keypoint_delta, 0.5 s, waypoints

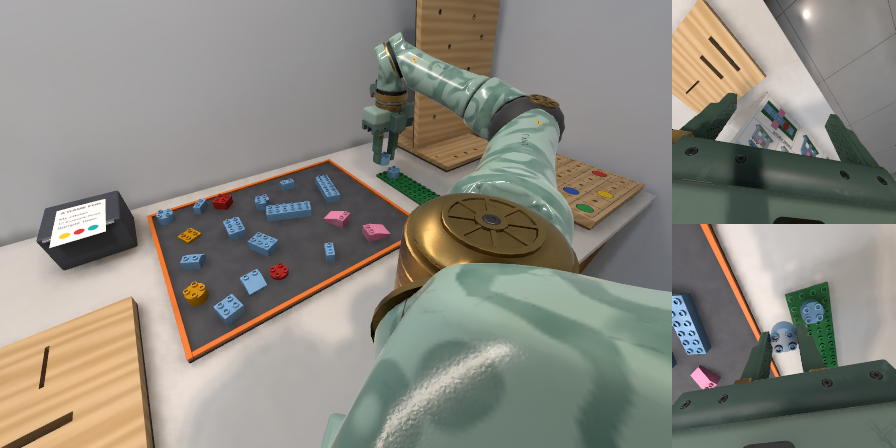R 118 311 642, 0 100 2, 87 -1 50, 30. L -346 152 -94, 0 100 1, -29 0 -96, 110. Base. Head -73 39. Camera 388, 0 64 77, 100 0 0

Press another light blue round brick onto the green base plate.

R569520474527499512476500485 L500500500 B500500500
